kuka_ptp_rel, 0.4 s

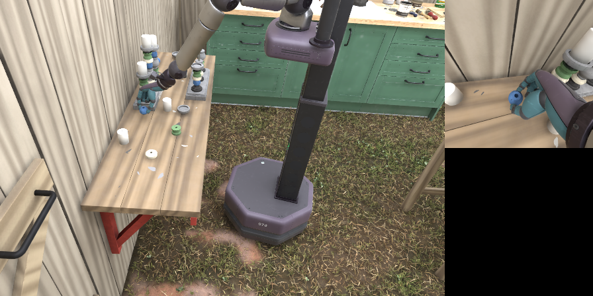R joints -49 83 -24 77 22 -14 58, 608 316 862, 14 39 -91, 94 -34 0, 18, tips 15 23 124, 16 69 125, 7 43 70, -10 40 62, -21 39 56. Torso joints 889. Base. Camera 32 1362 1625, 16 -75 -64, -97 -25 6

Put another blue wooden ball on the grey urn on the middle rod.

PTP_REL {A1 4.85, A2 -10.55, A3 2.58, A4 18.07, A5 -8.44, A6 -9.55, A7 2.11}
GRIP(3.3)
SET_middle({middle_x 0.0, middle_y 0.1, middle_z -3.3})
SET_ring({ring_x 0.2, ring_y 0.3, ring_z -3.1})
SET_little({little_x -0.5, little_y 0.1, little_z -2.1})
